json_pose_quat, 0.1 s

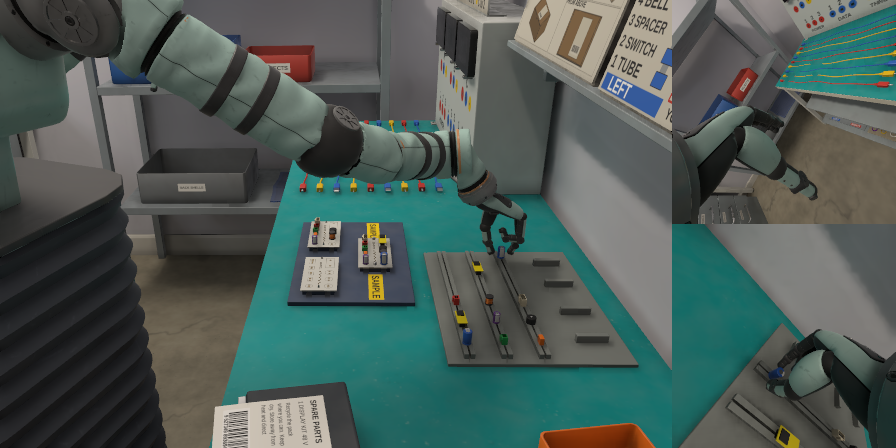R 469 -645 31, 0 0 -100, 35 -94 0, 11, tips 13 23 104, 13 56 105, 5 37 62. L 554 82 255, 0 0 -100, -100 0 0, 81, tips 13 10 103, 18 -89 104, 3 -89 105. Base. Camera -493 -743 511, 84 35 -42, 38 -92 -2
{"right": {"position": [0.469, -0.645, 0.031], "rotation": [0.002, -0.984, -0.180, 0.000], "gripper": 0.011, "thumb": [0.013, 0.023, 0.104], "index": [0.013, 0.056, 0.105], "middle": [0.005, 0.037, 0.062]}, "left": {"position": [0.554, 0.082, 0.255], "rotation": [0.000, 0.707, -0.707, -0.002], "gripper": 0.081, "thumb": [0.013, 0.010, 0.103], "index": [0.018, -0.089, 0.104], "middle": [0.003, -0.089, 0.105]}, "base": [0.000, 0.000, 0.000]}

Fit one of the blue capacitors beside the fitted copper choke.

{"right": {"position": [0.469, -0.646, 0.031], "index": [0.012, 0.056, 0.105]}, "left": {"rotation": [0.000, 0.707, -0.707, -0.001]}}
